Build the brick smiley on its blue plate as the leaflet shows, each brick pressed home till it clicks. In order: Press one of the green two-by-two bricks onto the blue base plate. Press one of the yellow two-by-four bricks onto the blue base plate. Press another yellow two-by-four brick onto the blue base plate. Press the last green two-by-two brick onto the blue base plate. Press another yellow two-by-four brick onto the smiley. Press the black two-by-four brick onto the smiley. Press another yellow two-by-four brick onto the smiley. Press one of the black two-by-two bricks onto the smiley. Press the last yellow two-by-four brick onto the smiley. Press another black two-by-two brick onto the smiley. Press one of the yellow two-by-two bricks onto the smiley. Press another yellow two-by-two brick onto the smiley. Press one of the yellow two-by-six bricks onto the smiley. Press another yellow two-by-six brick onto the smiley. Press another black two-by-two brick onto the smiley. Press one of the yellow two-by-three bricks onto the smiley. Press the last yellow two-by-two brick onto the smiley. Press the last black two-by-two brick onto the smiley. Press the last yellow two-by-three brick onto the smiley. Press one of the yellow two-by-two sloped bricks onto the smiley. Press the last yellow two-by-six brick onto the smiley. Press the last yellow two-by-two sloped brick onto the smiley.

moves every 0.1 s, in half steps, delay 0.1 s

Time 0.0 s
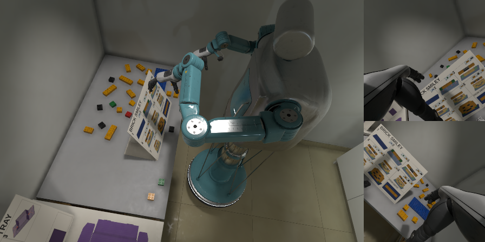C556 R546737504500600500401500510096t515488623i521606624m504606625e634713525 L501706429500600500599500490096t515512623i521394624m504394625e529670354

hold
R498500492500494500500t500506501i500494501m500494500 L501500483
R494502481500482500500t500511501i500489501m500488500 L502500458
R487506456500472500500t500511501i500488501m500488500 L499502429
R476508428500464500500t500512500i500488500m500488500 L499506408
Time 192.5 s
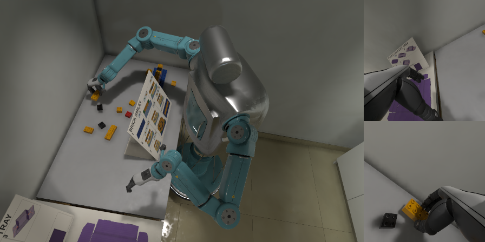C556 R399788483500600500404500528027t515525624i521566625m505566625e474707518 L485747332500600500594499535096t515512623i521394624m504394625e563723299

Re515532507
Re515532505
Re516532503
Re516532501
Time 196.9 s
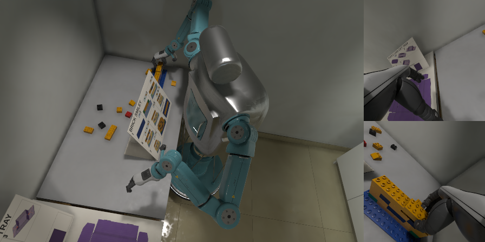C556 R490786549500600499401500513027t515524624i521566625m503566625e542672552 L485747332500600500594499535096t515512623i521394624m504394625e563723299

hold
hold
R500502500t501518496i500489497
R500506500500498502500t501519495i500488497
R500510500
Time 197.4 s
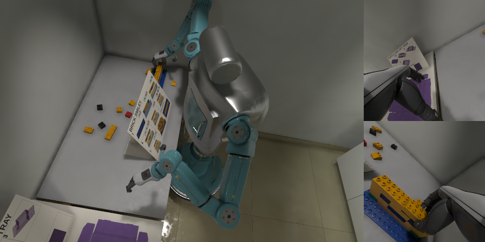C556 R490787549500600499401500513027t515525624i522566625m503566625e542673552 L485747332500600500594499535096t515512623i521394624m504394625e563723299

R502512500
R502512500
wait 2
R500506500
R500502500t501517496i499489497
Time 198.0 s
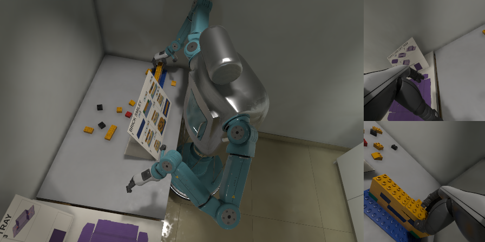C556 R490787549499600499401499512026t515525624i522566625m503566625e543674552 L485747332500600501594499535096t515512623i521394624m504394625e563723299

R500498500
R500496500
R500496500
hold
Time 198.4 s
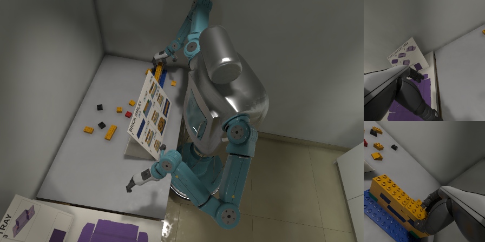C556 R490787549499600499401500512027t515525624i521566625m503566625e543673552 L485747332501600500593499535096t515512623i521394624m504394625e563723299

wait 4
R500498500
Rt500516496i500490497m501495499
R500498500
hold
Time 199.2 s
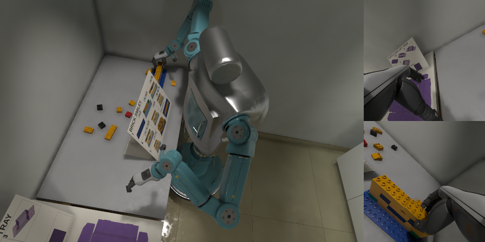C556 R490786549499600499401499512027t515525624i522566625m504566625e544673552 L485747332500600500594499535096t515512623i521394624m504394625e563723299

hold
R500500500t500508498i499495498m500497499
R500502500t501500500i499500500m499500500
Rt500499500i500501500m500501500
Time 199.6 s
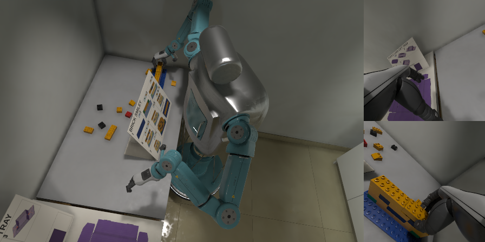C556 R490786549499600499401499512028t515524624i522566625m504567626e544673552 L485747332500600500594499535096t515512623i521394624m504394625e563723299

R500498500t500499500i500502500m500502500
R500490500t500499500i501502500m500502500
R500482500t500498500i500503500m500503500
R500476500t500492500i500509500m500509500
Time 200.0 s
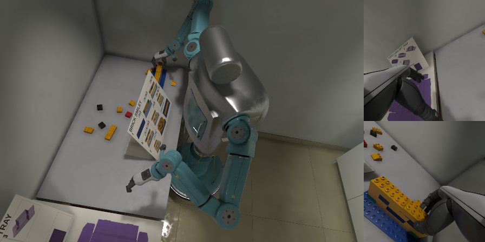C556 R490785549499600499401499512032t515522624i522568625m504569626e544673551 L485747332500600500594499535096t515512623i521394624m504394625e563723299

R506474499t500490500i499511500m500511500
R535482496t500493500
R556496492e548492490
R544508493500500500500e531504495
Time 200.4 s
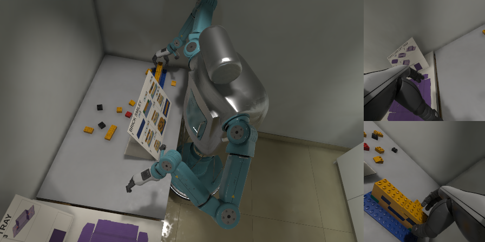C556 R495781549499600499401500512051t515513624i521579625m504580626e549669550 L484747332501600500594499535096t515512623i521394624m504394625e563723299

R519516495i500501500
R504522499
R504524499
R506530499m501502500
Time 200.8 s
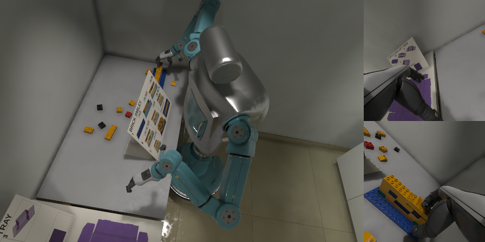C556 R499783548498600500401498512051t515513624i521579625m504579625e553670549 L485747332500600501594499535096t515512623i521394624m504394625e563723299

R508534499
R510536500m501501501
R508536499i500502501
Ri500502501m501502502
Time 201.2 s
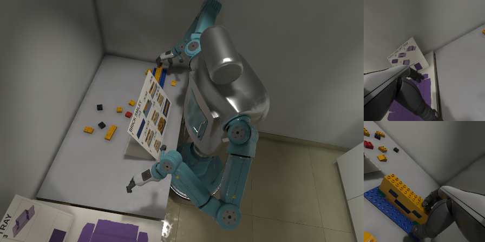C556 R499784548495600500401495512052t515513624i521579625m504580624e555673550 L485748332500600501594499535096t515512623i521394624m504394625e563723299

Ri500502501m501501503
hold
Rm501502503
Ri500503502
R504524499m501502504
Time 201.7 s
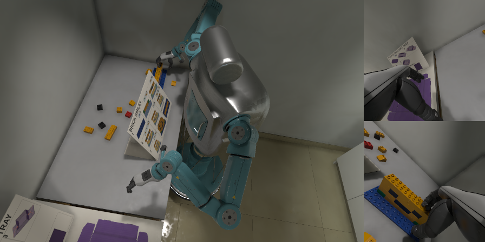C556 R499784548493600501401493512052t515513624i521579625m504580624e556674550 L485748332500600501594499535096t515512623i521394624m504394625e563723299

R498504500i500504502m501503504
R494494501
R494496501
R496490499500498498500i500503500
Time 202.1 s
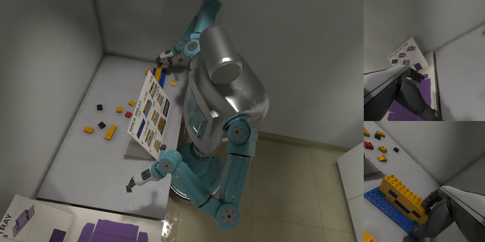C556 R498783548498600499401498512054t515513624i521581627m505581627e554671549 L484747332500600500593499535096t515512623i521394624m504394625e563723299

R495480495501500506500i500502499m500501500
R477474490502500511500i500500499m500499498
R448476483501498506500i500498499
R423488474m499499498
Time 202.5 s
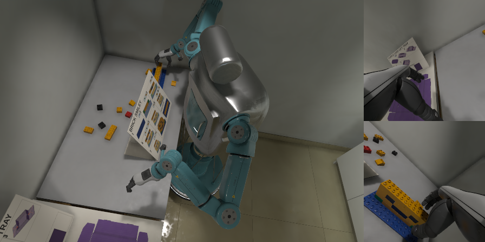C556 R495779546493600500401493512054t515513624i521582626m505581627e555669548 L485747332500600500594500535096t515512623i521394624m504394625e563723299

R407500465i500498500
R402510458500498500500i500499500
R405516453
R407520449500498500500
